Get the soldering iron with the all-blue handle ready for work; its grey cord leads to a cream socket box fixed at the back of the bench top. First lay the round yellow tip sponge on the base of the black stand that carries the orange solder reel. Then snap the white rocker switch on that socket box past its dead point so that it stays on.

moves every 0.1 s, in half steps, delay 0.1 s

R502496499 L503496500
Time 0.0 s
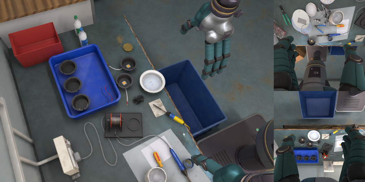C565 R578694386500600500543500410202t500381732i537616735m500616735r463616735e673547385 L579702249500600500458500591202t500620732i537383734m500383734r463383734e676559251

R498498504500504500500t500506500i500494500m500494500r500494500
R491502509500510500500t500511500i500489500m500489500r500489500
R480510520500518500500t500511500i500489500m500489500r500489500 L503498498
R468516528500526500500t500509499i500489499m500489499r500489499
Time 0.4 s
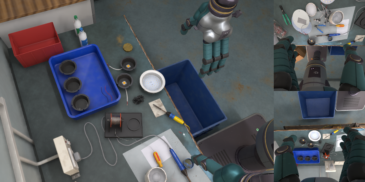C565 R576694387500600500539500408191t500389733i537608735m500608735r463608735e672548385 L580702249500600500458500591202t500620732i537383734m500383734r463383734e676559252

R458520535501532502500t500507499i500489499m500489499r500489499
R452522537501536502500t500506500i500489500m500489500r500489500
R452522537501538502500t500506500i500488500m500488500r500488500
R454522538501538502500t500508500i500487500m500487500r500487500
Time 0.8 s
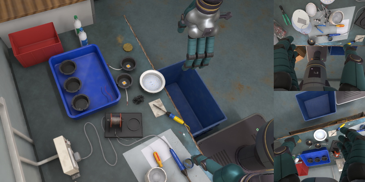C565 R567699394501600499516499401169t500397732i537595734m500595734r463595734e663552387 L579703249500600500458500591202t500620732i537383734m500383734r463383734e676559251

R453522541502538503500t500508500i500488500m500488500r500488500
R453522541502536503500t500509499i500488500m500488500r500488500
R452522539502536503500t500509499i500487500m500487500r500487500
R452522539502538503500t500509499i500488500m500488500r500488500
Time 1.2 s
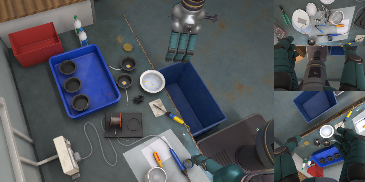C565 R557704403501600499489499401145t500407732i537580734m500580734r463580734e652558389 L580703249500600500458500591202t500620732i537383734m500383734r463383734e676559251

R452524539502538503500t500510500i500488500m500488500r500488500
R453524541502538503500t500511500i500488500m500488500r500488500
R452522539502538503500t500512500i500488500m500488500r500488500
R452522539502536503500t500512500i500489500m500489500r500489500
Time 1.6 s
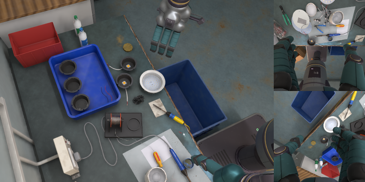C565 R546710411501600499462500408119t500418732i537565734m500565734r463565734e641565390 L579703249500600500458500591202t500620732i537383734m500383734r463383734e676559251

R452522539502536503500t500512500i500495500m500495500r500495500
R452524539502538503500t500511500i500496500m500496500r500496500
R452522539502538503500t500512500
R452522539502538503500t500512500
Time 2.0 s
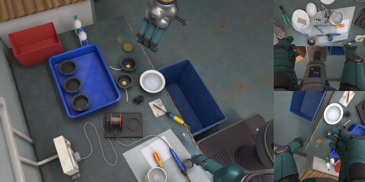C565 R536716419502600499438500421098t500431732i537557734m500557734r463557734e631574392 L580703249500600500458500591202t500620732i537383734m500383734r463383734e676559251

R452522539502536503500t500503500i500497500m500497500r500497500
R452524539502536503500t500511499i500492499m500492499r500492499
R452528539502534503500t500504500i500499500m500499500r500499500
R454532538504532505500t500509500i500497500m500497500r500497500
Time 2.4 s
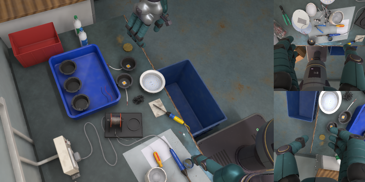C565 R526721427502600499420501440083t500440731i537552734m500552734r463552734e621584393 L580703249500600500458500591202t500620732i537383734m500383734r463383734e676559251

R457536536504530505500t500500501i500504501m500504501r500504501
R460540534501528504500
R462544532501522504500
R463548531502518503500i500501500m500501500r500501500
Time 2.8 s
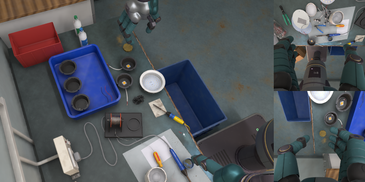C565 R516729435501600499409501459083t500443732i537555735m500555735r463555735e612598394 L580703249500600500458500591202t500620732i537383734m500383734r463383734e676559251

R465552527502516503500
R470554524502512503500
R475558523502508503500
R477560519504504505500
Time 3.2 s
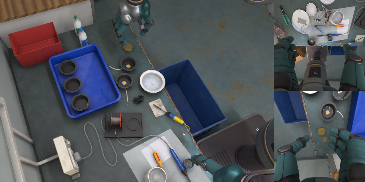C565 R509741440502600499405501469084t500443732i537555735m500555735r463555735e605614397 L579703249500600500458500591202t500620732i537383734m500383734r463383734e677559251

R482554516
R487544512
R492524506
hold
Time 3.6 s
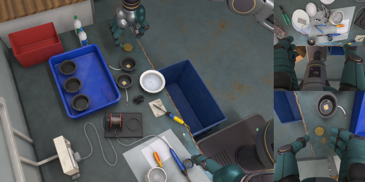C565 R505752444501600500404501471084t500443732i537555735m500555735r463555735e601627398 L579703249500600500458500591202t500620732i537383734m500383734r463383734e677559251

R502496499
R504494499
hold
R504498499t500504500i500496500m500496500r500496500
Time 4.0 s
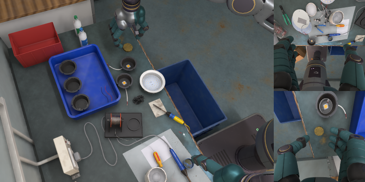C565 R505753444500600500405500470084t500443732i537555735m500555735r463555735e601628398 L580702249501600500458500591202t500620732i537383734m500383734r463383734e676559251

R504508499t500505500i500495500m500495500r500495500
R504524499t500505500i500495500m500495500r500495500
R506542498t500506500i500494500m500494500r500494500
R506554498498500501500t500501500i500499500m500499500r500499500
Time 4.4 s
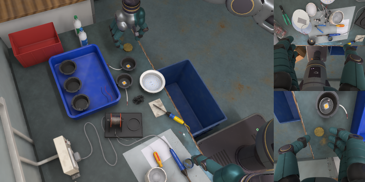C565 R505756444500600500405500470076t500447732i537551735m500551735r463551735e601629398 L580703249501600500458500591202t500620732i537383734m500383734r463383734e676559251

R506556498t500504499i500498499m500498499r500498499
R504548499i500497500m500497500r500497500
R502536496t500504499i500498499m500498499r500498499
R502524496t500505499i500497500m500497500r500497500
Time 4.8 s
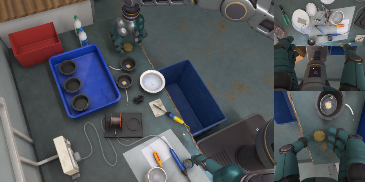C565 R505768444500600499405500470069t500450732i537547735m500547735r463547735e599637399 L579703249500600500458500591202t500620732i537383734m500383734r463383734e676559251

R503518498t500499500i500499500m500499500r500499500
R503514500t500501500i500499500m500499500r500499500
R503508500t500499500
hold
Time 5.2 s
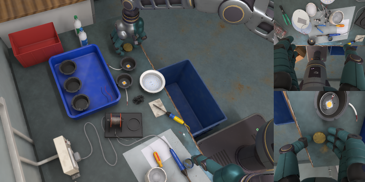C565 R505772444500600499405500470065t500452731i537545734m500545734r463545734e599640400 L580703249500600500458500591202t500620732i537383734m500383734r463383734e676559251

Rt500500501
Rt500502501i500498501m500498501r500498501
Rt500504501i500496501m500496501r500496501
Rt500505500
R506500498t500505500i500494500m500494500r500494500
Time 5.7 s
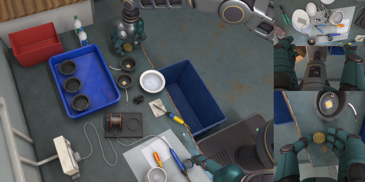C565 R505772444500600500405499470062t500453732i537544735m500544735r463543735e599641400 L580703249501600500458500591202t500620732i537383734m500383734r463383734e676559251

Rt500501500i500499500m500499500r500499500
Rt500503499i500497499m500498499r500498499
Rt500506499i500496499m500497499r500497499
Rt500508498i500495499m500495499r500496499
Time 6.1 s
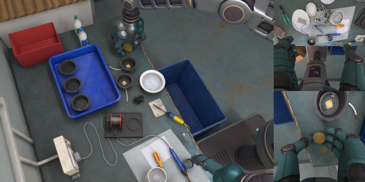C565 R505772444500600500405499470056t500456732i537541735m500540735r463540735e599640400 L580703249501600500458500591202t500620732i537383734m500383734r463383734e676559251

hold
Rt500506499r500497500
Ri500497500m500497500r500497500
Rt500504500
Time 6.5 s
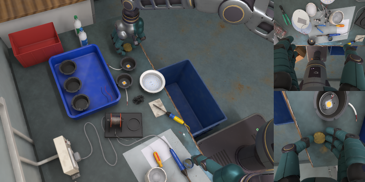C565 R505772444499600500405499470046t500463730i537537734m500537734r463536734e599640400 L579703249501600500458500591202t500620732i537383734m500383734r463383734e676559251

Rt500502500m500497500r500498500
Rt500501500
Rt500499500
Rt500498501
R506488498m500498500r500501500
R506474498i500501500
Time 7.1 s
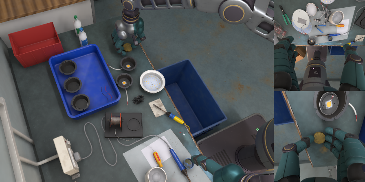C565 R505772443499600500405499470044t500464731i537535734m500536734r463534734e599640400 L580703249501600500458500591202t500620732i537383734m500383734r463383734e676559251

R504446499m500499500
R502420499
R504404495t500499500
R505402489
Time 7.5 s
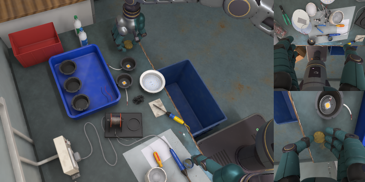C565 R505762444499600500405499470045t500462731i537535734m500536734r463535734e600633399 L580703249501600500458500591202t500620732i537383734m500383734r463383734e676559251

R506406478499492498500
R507410458500484497500
R508428433500476497500
R509448410500470497500
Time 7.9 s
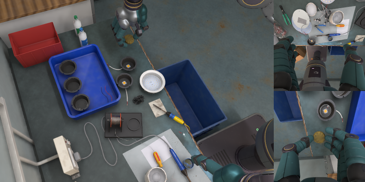C565 R506744438499600500407499463046t500461732i537536734m500536734r463535734e603618397 L580703249501600500458500591202t500620732i537383734m500383734r463383734e676559251

R512472397499464498500
R512486393499462498500
R515494393500462497500
R513494392500464497500
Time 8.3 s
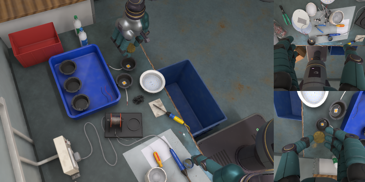C565 R508740417498600500419499441046t500461732i537536734m500536734r463535734e606604390 L580703249501600500458500591202t500620732i537383734m500383734r463383734e676559251

R512494390499462498500
R511494391499462498500
R512496393499462498500
R513496392498464497500 L503496500
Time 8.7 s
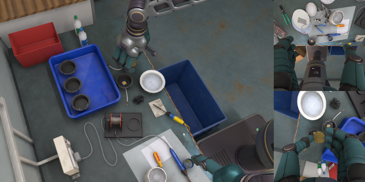C565 R510739396499600501438500422046t500461732i537536734m500536734r463535734e607597382 L580703249501600500458500591202t500620732i537383734m500383734r463383734e676559251

R513494392499464498500
R512494393499462498500
R512494393499462498500
R512496393499462498500
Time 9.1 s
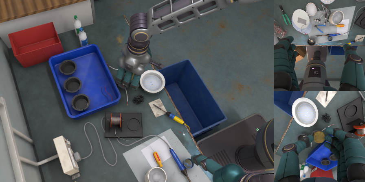C565 R512739374499600501461500408046t500461732i537536734m500536734r463535734e608592375 L580702249501600500458500591202t500620732i537383734m500383734r463383734e676559251

R512496393499464498500
R512496390497464500500
R512496390497462500500
R513496395498462501500
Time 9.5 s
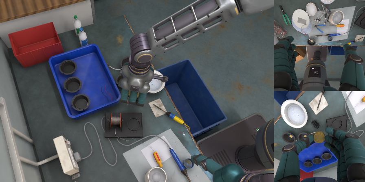C565 R514739352500600500486500401046t500461732i537536734m500536734r463535734e607591369 L579702249501600500458500591202t500620732i537383734m500383734r463383734e676559251

R512496393498464501500
R513498395500466500500
R511506396499468498500
R510516404499474498500
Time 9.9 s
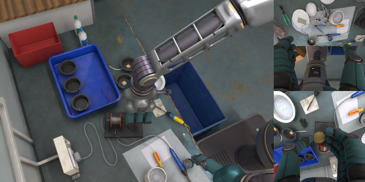C565 R516740331500600500513500401046t500461732i537536734m500536734r463535734e606590361 L580702249501600500458500591202t500620732i537383734m500383734r463383734e676559252

R510530419498482501500
R509536427498488501500
R509536444498492501500
R507530458
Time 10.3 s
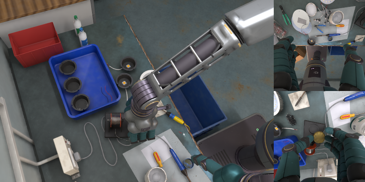C565 R517747315500600500525500403046t500461732i537536734m500536734r463535734e602595353 L580702249500600500458500591202t500620732i537383734m500383734r463383734e676559252

R504518478
R503506490
hold
hold
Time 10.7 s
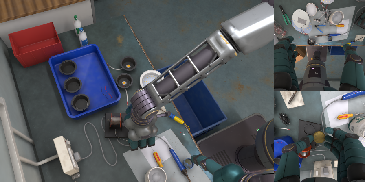C565 R517751311500600500526500403046t500461732i537536734m500536734r463535734e600598350 L579702249501600500458500591202t500620732i537383734m500383734r463383734e676559252

hold
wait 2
R504494499
R506492501
hold
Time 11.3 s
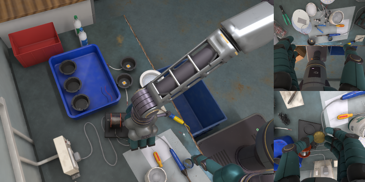C565 R517750310500600499526499403046t500461732i537536734m500536734r463535734e600597350 L579702249501600500458500591202t500620732i537383734m500383734r463383734e676559252

L503496498
hold
hold
R503502510
R499510523
